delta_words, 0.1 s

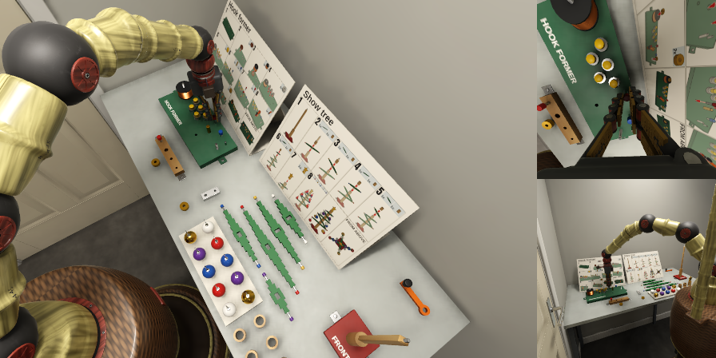R -177 813 660, 0 100 0, 95 0 32, 11. Base. Camera 877, 1 89 46, 100 -1 0

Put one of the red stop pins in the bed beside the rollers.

R down 4 tipaway 0 close 11 B500500500
